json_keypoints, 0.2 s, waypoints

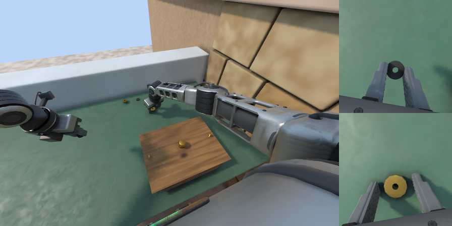R 631 -111 16, 29 11 -95, 35 -94 0, 50. L 446 207 183, 30 -9 -95, -28 -96 1, 25. Base. Head -21 48. Camera 113 -28 547, 62 -24 -74, -36 -93 0
{"right": {"points": [596.0, -124.8, 130.0, 618.2, -78.5, 16.0, 643.0, -144.0, 15.9]}, "left": {"points": [410.7, 217.8, 297.0, 440.2, 185.5, 183.1, 452.6, 228.3, 182.9]}, "base": [0.0, 0.0, 0.000], "head": [-0.368, 0.839]}

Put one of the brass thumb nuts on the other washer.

{"right": {"points": [595.9, -124.6, 130.0, 625.3, -97.2, 16.0, 635.9, -125.3, 15.9]}, "left": {"points": [410.8, 217.8, 297.3, 443.6, 196.8, 183.3, 449.4, 217.0, 183.2]}, "base": [-0.1, 0.0, 0.000]}
